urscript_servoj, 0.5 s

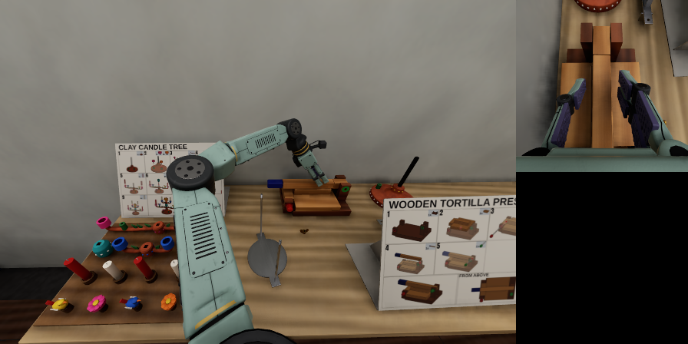R joints -30 104 91 79 50 65 47, 805 -250 143, -1 -60 -80, -100 0 1, 48. Torso joints 619. Base. Camera 244 0 565, 81 0 -58, 0 -100 0
servoj([-0.5283, 1.8094, 1.5890, 1.3832, 0.8726, 1.1333, 0.8125])
rq_move(153)
set_torso([0.619])
set_base([0.000, 0.000, 0.0000])

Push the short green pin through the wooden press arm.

servoj([-0.4558, 1.8999, 1.5474, 1.3492, 0.8477, 1.2020, 0.7389])
rq_move(141)
set_base([0.000, 0.000, -0.0001])
